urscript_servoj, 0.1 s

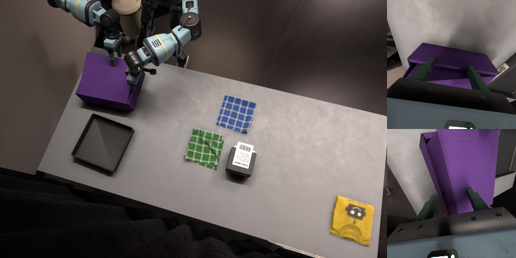R joints 140 14 -95 98 -101 83 -7, 557 4 936, 46 2 -89, 89 5 46, 71. L joints 135 24 -96 67 108 -84 -48, 642 136 907, 2 -20 -98, 100 1 1, 79. Torso joints 303. Base. Camera 1166 643 2142, -28 -12 -95, -28 96 -4
servoj([2.4509, 0.2412, -1.6570, 1.7166, -1.7669, 1.4474, -0.1235]) # right
rq_move(91) # right
servoj([2.3482, 0.4237, -1.6804, 1.1641, 1.8824, -1.4623, -0.8348]) # left
rq_move(72) # left
set_torso([0.303])
set_base([0.000, 0.000, 0.0000])

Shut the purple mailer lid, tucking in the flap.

servoj([2.4311, 0.2350, -1.6387, 1.6728, -1.6924, 1.4661, -0.1700]) # right
rq_move(82) # right
servoj([2.3407, 0.4262, -1.6881, 1.1794, 1.8691, -1.4446, -0.8280]) # left
rq_move(71) # left
set_base([0.000, 0.000, 0.0001])
